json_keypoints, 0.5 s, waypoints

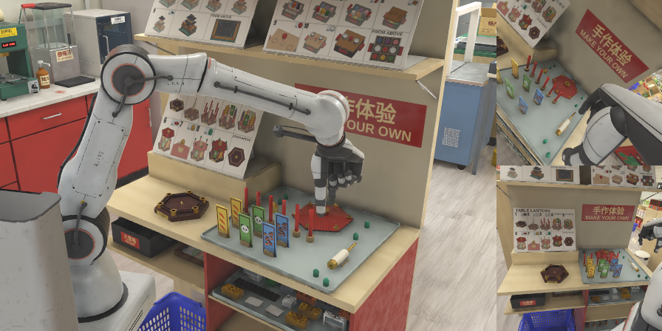R 387 -498 227, -5 -2 -100, 98 -17 -5, 59, tips 22 10 177, 22 119 178, 9 62 106, -14 57 94, -30 55 85. Base. Camera -814 -572 831, 90 21 -39, 22 -97 0
{"arm": {"points": [393.7, -495.6, 347.2, 348.2, -491.5, 229.4, 426.4, -504.7, 225.5], "thumb": [21.6, 10.0, 176.6], "index": [21.8, 119.5, 178.2], "middle": [8.7, 62.0, 105.9], "ring": [-13.8, 57.2, 94.3], "little": [-30.1, 55.1, 85.2]}, "base": [0.0, 0.0, 0.000]}

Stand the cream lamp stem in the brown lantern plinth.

{"arm": {"points": [407.0, -497.7, 337.2, 371.3, -494.1, 219.9, 418.2, -510.4, 215.8], "thumb": [21.6, 30.3, 176.6], "index": [21.8, 99.8, 178.3], "middle": [8.6, 61.7, 106.3], "ring": [-13.9, 57.4, 94.3], "little": [-29.3, 54.9, 85.3]}, "base": [-0.1, -0.1, 0.000]}
